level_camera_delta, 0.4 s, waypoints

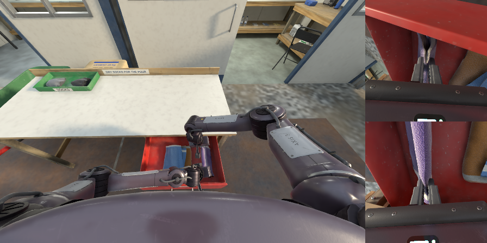R 126 740 333, 31 93 17, -95 32 0, 8. L 125 742 182, 41 85 34, -90 44 -1, 8. Base. Head 0 54. Camera 1507, 0 81 58, 100 0 0

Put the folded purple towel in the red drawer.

R491503501501500498496 L492504501501500500496 B500500500
